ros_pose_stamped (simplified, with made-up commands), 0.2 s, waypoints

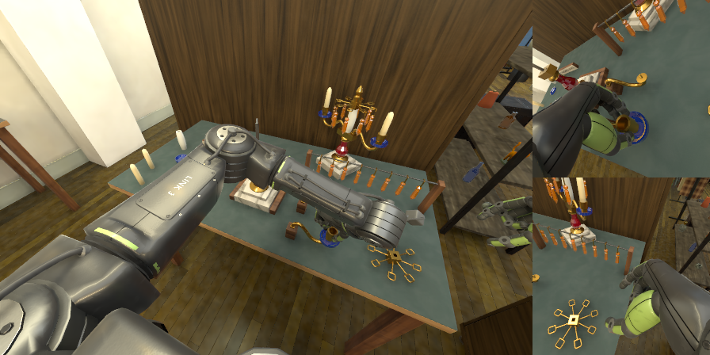R 519 -303 201, 0 50 -87, 100 0 0, 34, tips 15 13 124, 16 80 126, 6 43 74, -10 40 66, -21 39 59. L 459 -4 90, 0 7 -100, -83 -55 -4, 22, tips 15 -26 124, 24 -64 126, 6 -63 125, -10 -41 66, -22 -39 59. Base. Head 24 42. Camera 99 31 571, 68 30 -67, 41 -91 0
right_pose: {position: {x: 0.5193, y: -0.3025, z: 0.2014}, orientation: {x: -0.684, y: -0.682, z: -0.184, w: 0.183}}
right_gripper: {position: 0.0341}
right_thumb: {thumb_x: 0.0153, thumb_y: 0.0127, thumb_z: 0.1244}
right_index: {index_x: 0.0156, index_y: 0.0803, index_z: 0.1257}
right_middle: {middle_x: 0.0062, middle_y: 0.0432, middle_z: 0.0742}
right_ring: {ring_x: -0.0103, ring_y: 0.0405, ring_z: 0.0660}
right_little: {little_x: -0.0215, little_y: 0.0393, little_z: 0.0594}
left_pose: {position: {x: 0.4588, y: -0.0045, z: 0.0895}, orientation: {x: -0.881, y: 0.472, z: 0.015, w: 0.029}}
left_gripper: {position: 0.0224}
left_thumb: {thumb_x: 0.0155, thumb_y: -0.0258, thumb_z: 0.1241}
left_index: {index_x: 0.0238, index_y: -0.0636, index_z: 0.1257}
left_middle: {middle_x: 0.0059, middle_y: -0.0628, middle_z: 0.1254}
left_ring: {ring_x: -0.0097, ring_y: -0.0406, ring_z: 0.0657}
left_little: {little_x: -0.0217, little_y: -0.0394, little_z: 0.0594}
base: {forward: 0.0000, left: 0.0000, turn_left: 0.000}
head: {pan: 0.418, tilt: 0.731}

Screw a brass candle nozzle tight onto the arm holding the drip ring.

right_pose: {position: {x: 0.5193, y: -0.3033, z: 0.2010}, orientation: {x: -0.685, y: -0.681, z: -0.184, w: 0.183}}
right_gripper: {position: 0.0339}
right_thumb: {thumb_x: 0.0154, thumb_y: 0.0128, thumb_z: 0.1245}
right_middle: {middle_x: 0.0063, middle_y: 0.0432, middle_z: 0.0733}
right_ring: {ring_x: -0.0103, ring_y: 0.0406, ring_z: 0.0655}
right_little: {little_x: -0.0212, little_y: 0.0393, little_z: 0.0592}
left_pose: {position: {x: 0.4591, y: -0.0042, z: 0.0899}, orientation: {x: -0.594, y: 0.804, z: 0.026, w: 0.020}}
left_gripper: {position: 0.0056}
left_thumb: {thumb_x: 0.0165, thumb_y: -0.0434, thumb_z: 0.1202}
left_index: {index_x: 0.0229, index_y: -0.0540, index_z: 0.1228}
left_middle: {middle_x: 0.0059, middle_y: -0.0582, middle_z: 0.1229}
left_ring: {ring_x: -0.0097, ring_y: -0.0406, ring_z: 0.0607}
left_little: {little_x: -0.0206, little_y: -0.0394, little_z: 0.0561}
base: {forward: -0.0001, left: 0.0000, turn_left: 0.000}
head: {pan: 0.404, tilt: 0.731}
